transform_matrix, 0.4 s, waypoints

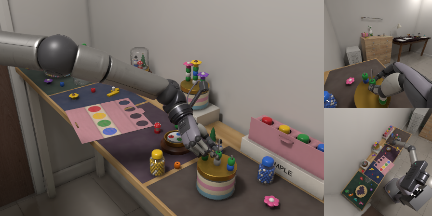R 623 -483 113, 64 -40 -66, -53 -85 0, 5, tips 13 26 105, 13 51 106, 5 37 55, -8 35 49. Base. Camera 257 -1094 609, 30 83 -47, 94 -34 1
matrix: 0.561 -0.529 0.637 0.623 -0.345 -0.849 -0.401 -0.483 0.753 0.005 -0.658 0.113; gripper: 0.005; thumb: 0.013 0.026 0.105; index: 0.013 0.051 0.106; middle: 0.005 0.037 0.055; ring: -0.008 0.035 0.049
base: 0.000 0.000 0.000

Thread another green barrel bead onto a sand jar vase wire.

matrix: 0.563 -0.527 0.637 0.622 -0.345 -0.850 -0.398 -0.483 0.751 0.004 -0.660 0.109; gripper: 0.010; thumb: 0.013 0.022 0.105; index: 0.013 0.055 0.106; middle: 0.005 0.037 0.054
